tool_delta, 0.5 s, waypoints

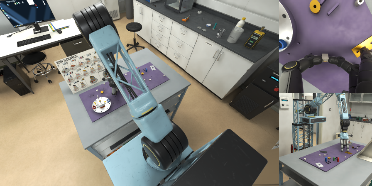R -201 886 699, 0 100 0, 18 0 98, 14, tips 0 -20 157, 30 111 168, 0 17 159, -30 109 169. Base. Camera 913, 0 80 61, 100 0 0

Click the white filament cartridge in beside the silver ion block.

R502498462500500498486t500511495i500488507m500482490r500492505 B500500500
